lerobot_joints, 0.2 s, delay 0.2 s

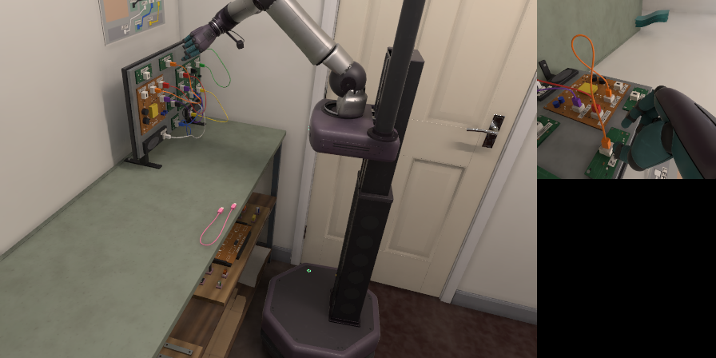R joints -3 49 -56 82 -82 -89 -1, 654 -165 1244, 79 -4 -61, -2 100 -8, 11, tips 15 28 124, 16 66 126, 6 44 74, -10 40 66, -21 39 59. Torso joints 865. Base. Camera 120 1258 1667, 11 -84 -53, -98 -17 7
{"j1.pos": -2.6, "j2.pos": 49.5, "j3.pos": -56.4, "j4.pos": 82.4, "j5.pos": -81.8, "j6.pos": -88.5, "j7.pos": -1.0, "grip.pos": 12, "thumb_x.pos": 15.2, "thumb_y.pos": 28.2, "thumb_z.pos": 124.1, "index_x.pos": 15.7, "index_y.pos": 65.6, "index_z.pos": 125.7, "middle_x.pos": 6.4, "middle_y.pos": 43.6, "middle_z.pos": 73.9, "ring_x.pos": -9.7, "ring_y.pos": 40.2, "ring_z.pos": 65.9, "little_x.pos": -21.3, "little_y.pos": 39.2, "little_z.pos": 59.4, "t1.pos": 865.4, "forward.pos": 0.0, "left.pos": 0.0, "turn_left.pos": 0.0}

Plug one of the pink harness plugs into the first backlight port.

{"j1.pos": -8.1, "j2.pos": 45.6, "j3.pos": -58.4, "j4.pos": 91.1, "j5.pos": -83.2, "j6.pos": -85.9, "j7.pos": -1.1, "grip.pos": 14, "thumb_x.pos": 15.2, "thumb_y.pos": 26.2, "thumb_z.pos": 124.1, "index_x.pos": 14.7, "index_y.pos": 66.6, "index_z.pos": 124.7, "middle_x.pos": 6.3, "middle_y.pos": 43.7, "middle_z.pos": 73.9, "ring_x.pos": -9.7, "ring_y.pos": 39.9, "ring_z.pos": 65.6, "little_x.pos": -21.2, "little_y.pos": 39.2, "little_z.pos": 59.8, "t1.pos": 865.5, "forward.pos": 0.0, "left.pos": 0.0, "turn_left.pos": 0.0}
